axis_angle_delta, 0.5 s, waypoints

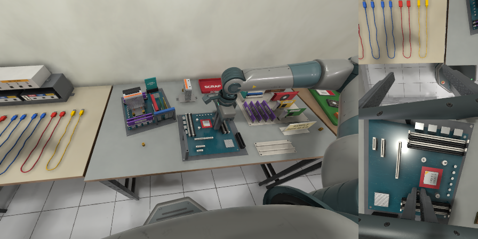R 467 -269 27, 0 0 -100, 99 -10 0, 10. L 426 492 306, 0 0 -100, 3 -100 0, 128. Base. Head -12 52. Camera 128 -14 563, 60 -12 -79, -20 -98 0

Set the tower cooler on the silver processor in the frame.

right position: 0.0 0.0 -0.3; gripper: 2.5
left position: 0.0 0.0 0.0
base: 0.0 0.0 0.0
